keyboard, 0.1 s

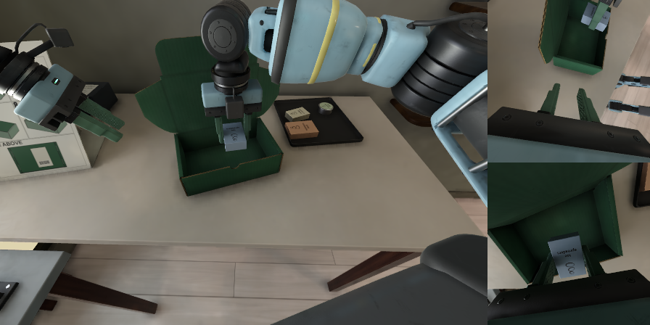R -23 288 343, 0 100 0, 98 0 18, 47. L -261 239 306, 52 84 17, 33 -2 -94, 34. Base. Head -17 48. Camera 395, 0 74 67, 100 0 0

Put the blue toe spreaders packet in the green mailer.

R> a19 f4 s10 q3 x2
